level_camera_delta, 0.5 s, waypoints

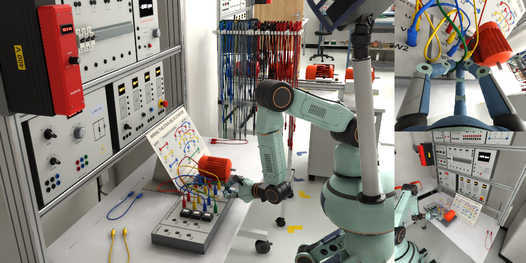R 102 807 1429, -65 34 68, 68 -14 72, 3, tips 0 -19 145, 6 0 146, -4 2 147. Base. Camera 881, -1 36 93, 100 3 0

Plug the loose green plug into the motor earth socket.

R500500500500500499512t500487497i501504500m495503500 B500500500
